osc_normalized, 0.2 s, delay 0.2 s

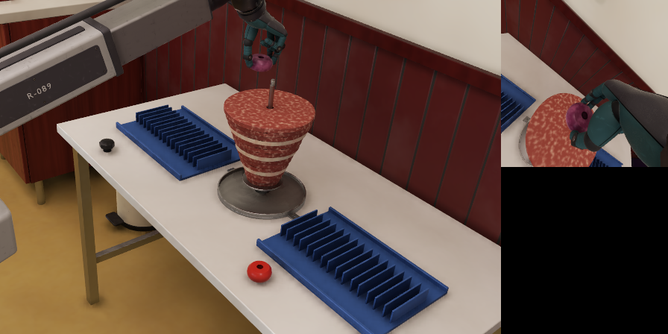R 771 -237 376, -4 2 -100, 94 -33 -4, 53, tips 15 14 122, 23 83 123, 6 81 123, -8 28 64, -17 31 56. Base. Camera -418 -869 886, 76 40 -52, 51 -86 7

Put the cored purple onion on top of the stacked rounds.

[0.004, -0.039, 0.024, -0.012, -0.018, 0.037, 0.19, -0.010, -0.006, 0.000, 0.006, 0.000, -0.003, 0.000, 0.000, 0.000, 0.001, 0.006, -0.006, 0.000, 0.000, 0.000, 0.000, 0.000, 0.000]
